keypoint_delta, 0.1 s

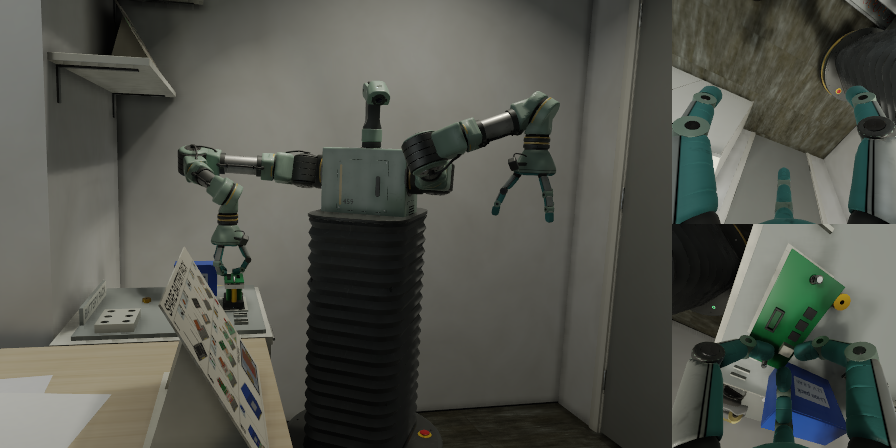R -306 375 1608, 0 100 1, -98 0 -20, 25, tips 0 -21 132, 18 11 132, -18 10 133. L 471 136 1329, 0 100 0, -93 0 36, 142, tips 0 82 147, 71 -41 147, -71 -41 147. Base. Camera 470, 0 13 99, 100 -3 0

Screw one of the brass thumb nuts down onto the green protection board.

R499499499t500500500i500500500m500500500 L500500500500500500500500500 B500500500
